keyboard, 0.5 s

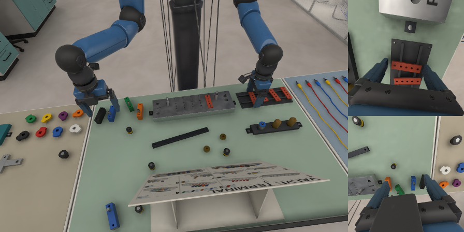R -302 498 413, 0 100 0, -98 0 -19, 94. L 325 634 563, 0 100 0, -5 0 100, 92. Base. Camera 659, -6 80 60, 100 7 0

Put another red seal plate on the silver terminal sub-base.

L> x28
